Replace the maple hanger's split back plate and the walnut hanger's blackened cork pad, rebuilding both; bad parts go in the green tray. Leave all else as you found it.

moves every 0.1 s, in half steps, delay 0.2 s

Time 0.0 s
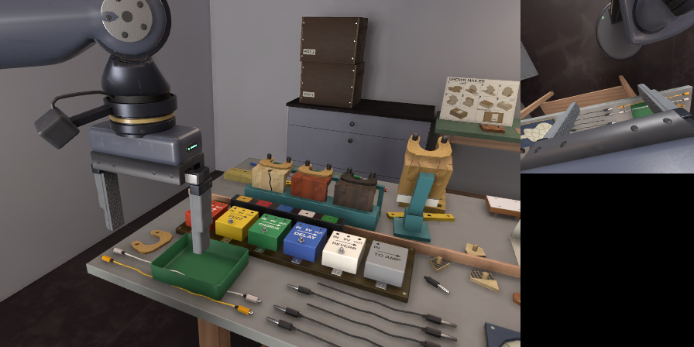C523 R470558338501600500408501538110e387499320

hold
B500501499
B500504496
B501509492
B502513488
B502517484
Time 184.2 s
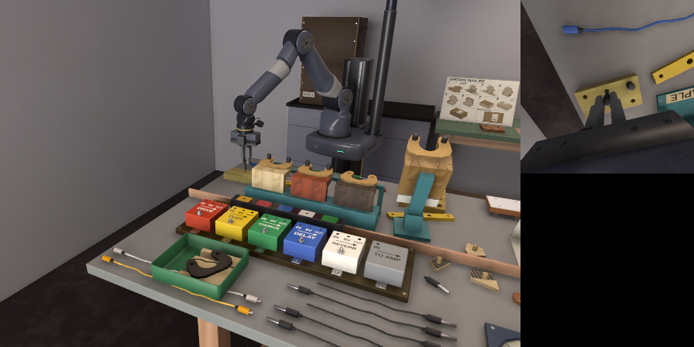C523 R486627586500600500590500457014e539514627

R576462445
R581464439
R581466439
R583466438
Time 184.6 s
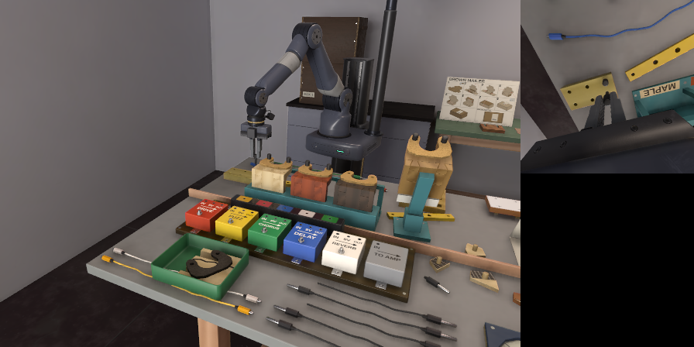C523 R500619576500600500590500457014e550509624

R581466441
R583466438
R581466439
R579466440
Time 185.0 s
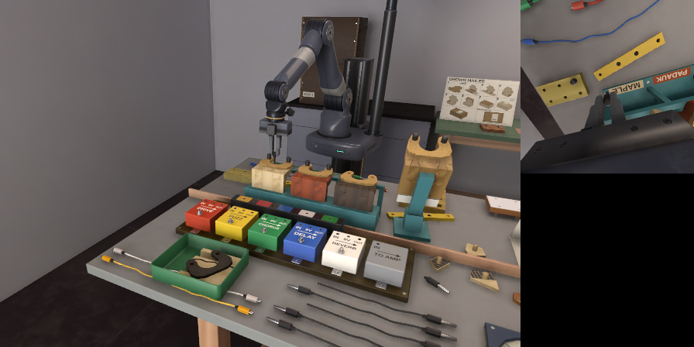C523 R518611562500600500590500457014e560506620

R581466439
R581466439
R583466438
R580468442
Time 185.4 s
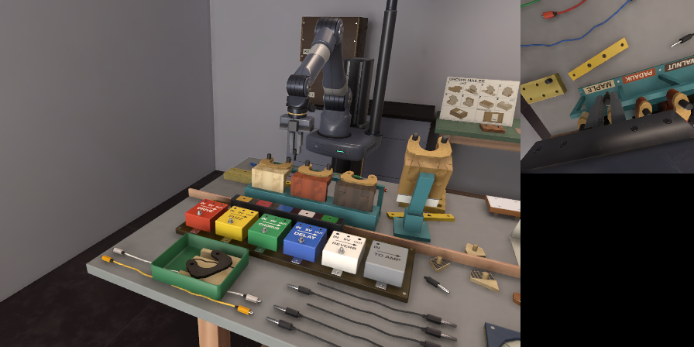C523 R536604548500600500590500457014e568506616

R580468442
R583468438
R581474439
R583488438
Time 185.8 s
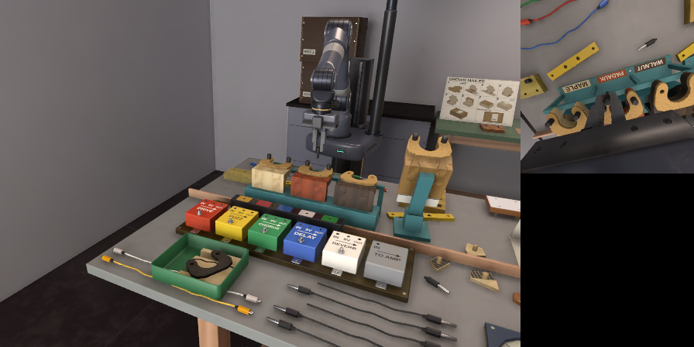C523 R552598536500600500590500457014e574508612

R581502439
R584512436
R579516440
R569516449
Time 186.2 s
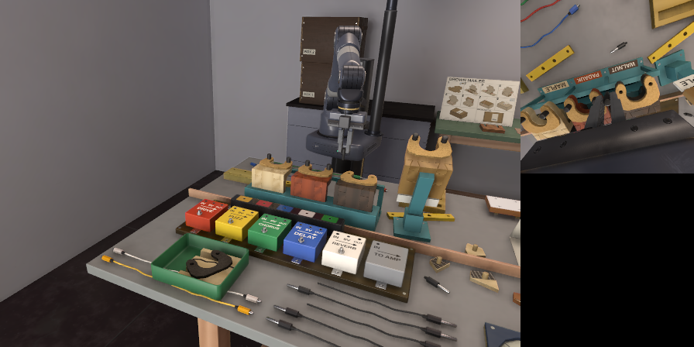C523 R570595522500600500590500457014e581514603

R557514457
R539510472
R521508487500500500500
R507504496
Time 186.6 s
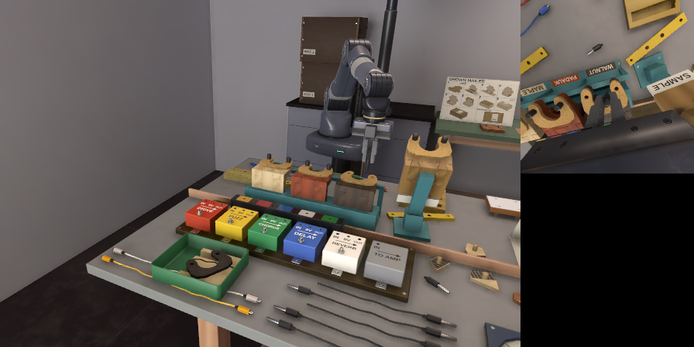C523 R587600509500600500590500457014e589526592

hold
hold
R499496504
hold
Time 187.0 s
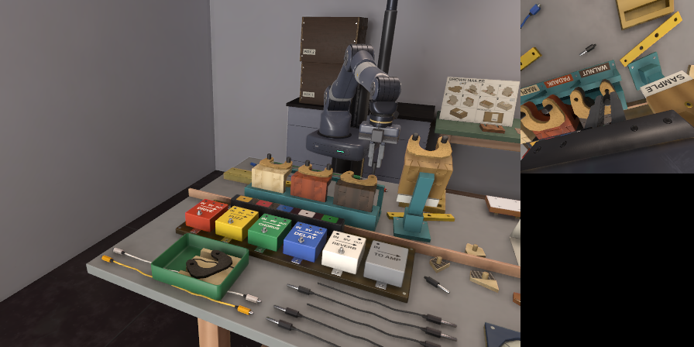C523 R588601507500600500590500457014e589528591

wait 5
R499498503
hold
hold
R497506503
R497516503
R499520503
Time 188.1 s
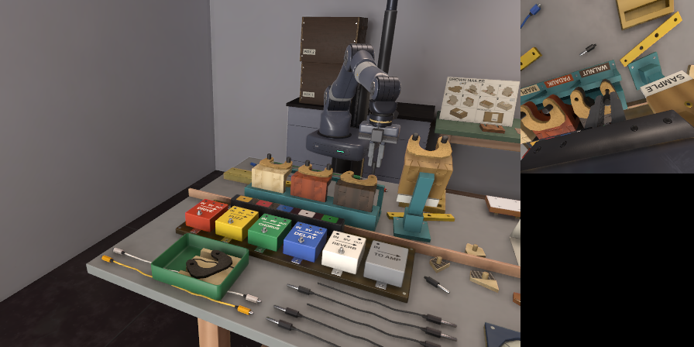C523 R588601507500600500590500457014e589528591

R501518502
R501516502
R499514503
R499508503
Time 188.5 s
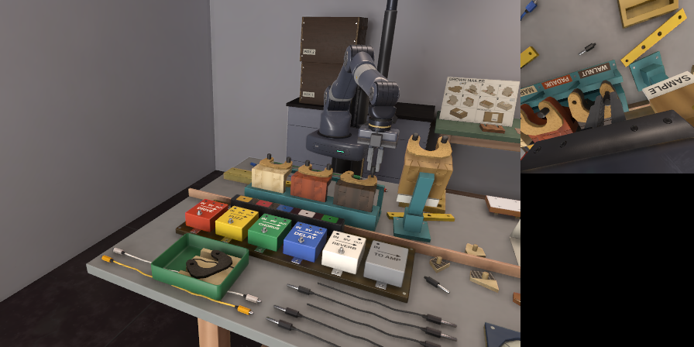C523 R588605507500600500590500457014e589529591

hold
hold
R499512503
R499520503
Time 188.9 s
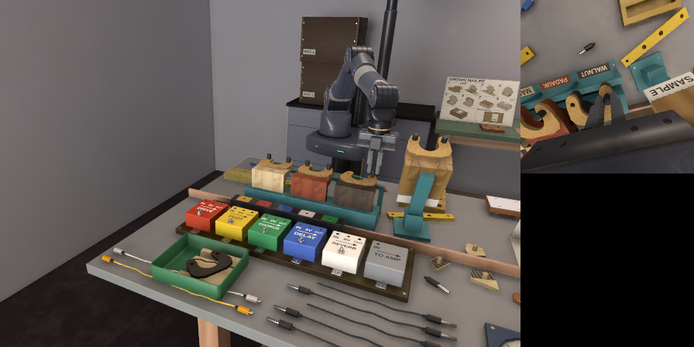C523 R588606507500600500590500457014e589529590

R499524504
R499524504
R499520504
hold
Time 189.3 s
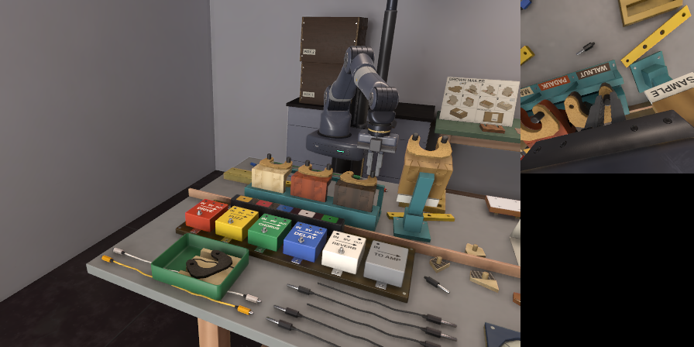C523 R588609507500600499590500457014e589530590

hold
R499508504
R499502504502500499510
R499500504
hold
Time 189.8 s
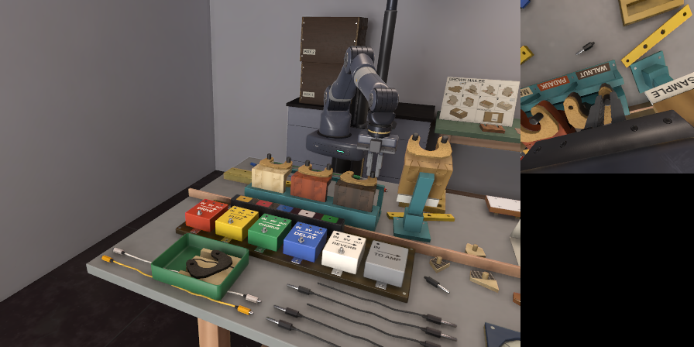C523 R588609507500600499590500457014e589530590

hold
R499496503
hold
hold
